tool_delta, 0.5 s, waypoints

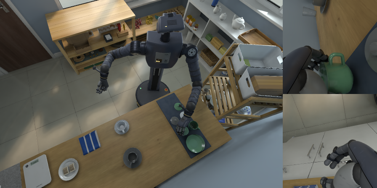R -369 1050 556, -42 33 -85, 14 95 29, 24, tips 15 27 125, 23 66 125, 6 67 125, -10 40 66, -21 39 59. L 356 1136 238, 27 79 -55, 84 9 54, 65, tips 16 -7 125, 21 -86 125, 4 -88 125, -13 -86 122, -27 -89 109. Base. Camera 1201, 1 89 45, 100 -1 0

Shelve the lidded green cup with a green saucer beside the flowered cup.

R379492526500470490501i500500500m500500500r500500500l501500500 L493488429505500506485t499479498i500511499m500507499r500503500l500499500 B500500500
